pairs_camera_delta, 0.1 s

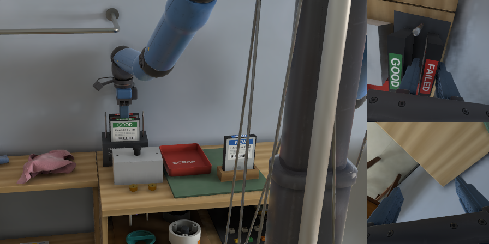R 445 -63 1836, -3 88 47, -93 -20 31, 94. L -204 -7 1826, -2 93 37, -16 -37 92, 31. Base. Camera 813, 3 -93 -37

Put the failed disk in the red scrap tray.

R: position x=+0 y=+0 z=+0 | L: position x=+0 y=+16 z=+6 rotation rx=+0.1 ry=+0.0 rz=+0.1 | base forward=+0 left=+0 turn_left=+0.0
